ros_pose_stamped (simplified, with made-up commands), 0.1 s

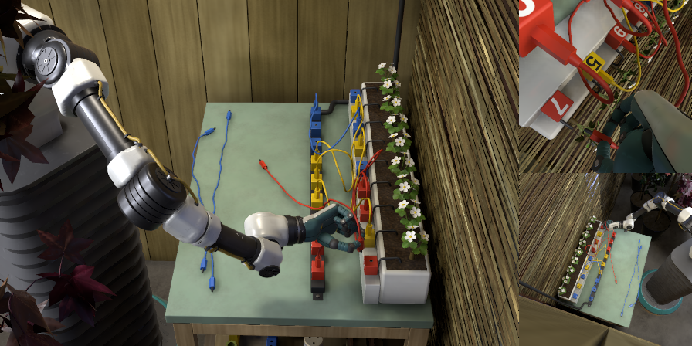R 299 -722 160, 25 -97 -8, 96 25 -9, 1, tips 18 35 107, 19 56 109, 7 45 63, -10 43 56, -21 42 51. Base. Camera -593 -1267 1242, 55 52 -65, 66 -75 -4
pose: {position: {x: 0.2995, y: -0.7222, z: 0.1600}, orientation: {x: 0.422, y: 0.600, z: -0.441, w: 0.517}}
gripper: {position: 0.0007}
thumb: {thumb_x: 0.0181, thumb_y: 0.0349, thumb_z: 0.1070}
index: {index_x: 0.0187, index_y: 0.0564, index_z: 0.1086}
middle: {middle_x: 0.0069, middle_y: 0.0449, middle_z: 0.0629}
ring: {ring_x: -0.0101, ring_y: 0.0433, ring_z: 0.0560}
little: {little_x: -0.0215, little_y: 0.0418, little_z: 0.0509}
base: {forward: 0.0000, left: 0.0000, turn_left: 0.000}

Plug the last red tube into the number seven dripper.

pose: {position: {x: 0.3114, y: -0.7371, z: 0.1499}, orientation: {x: 0.444, y: 0.623, z: -0.379, w: 0.521}}
gripper: {position: 0.0000}
thumb: {thumb_x: 0.0207, thumb_y: 0.0596, thumb_z: 0.0899}
index: {index_x: 0.0235, index_y: 0.0343, index_z: 0.0913}
middle: {middle_x: 0.0069, middle_y: 0.0449, middle_z: 0.0628}
ring: {ring_x: -0.0102, ring_y: 0.0435, ring_z: 0.0555}
little: {little_x: -0.0210, little_y: 0.0419, little_z: 0.0510}
base: {forward: 0.0000, left: -0.0002, turn_left: 0.000}
